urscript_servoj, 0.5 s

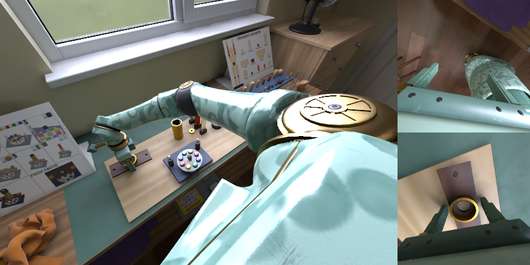R joints 77 21 -94 64 -127 83 -47, 563 -153 747, 0 0 -100, 93 -36 0, 74. L joints -19 6 8 122 47 -116 35, 244 297 673, 0 0 -100, 0 -100 0, 110. Torso joints 294. Base. Head -52 49. Camera 131 -61 1326, 40 -52 -76, -79 -61 0
servoj([1.3468, 0.3692, -1.6455, 1.1159, -2.2253, 1.4519, -0.8243]) # right
rq_move(84) # right
servoj([-0.3364, 0.0968, 0.1321, 2.1348, 0.8245, -2.0281, 0.6175]) # left
rq_move(0) # left
set_torso([0.294])
set_base([0.000, 0.000, 0.0000])
set_head([-0.9156, 0.8625])

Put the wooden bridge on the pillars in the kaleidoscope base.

servoj([1.3463, 0.3706, -1.6460, 1.1178, -2.2261, 1.4509, -0.8225]) # right
rq_move(137) # right
set_base([0.000, 0.000, -0.0003])
